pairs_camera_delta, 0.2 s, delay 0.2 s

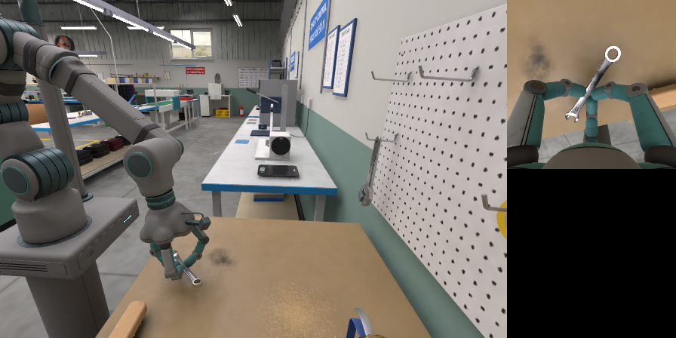R -177 247 588, 14 94 30, -78 29 -55, 8, tips 0 -21 161, 8 5 161, -9 6 161. Camera 467, 1 -94 -34

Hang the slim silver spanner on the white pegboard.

position x=+27 y=-78 z=-31 rotation rx=-2.7 ry=-9.9 rz=-4.2 grip=-8 thumb thumb_x=+0 thumb_y=+3 thumb_z=-2 index index_x=-4 index_y=-3 index_z=-3 middle middle_x=+4 middle_y=-3 middle_z=-3
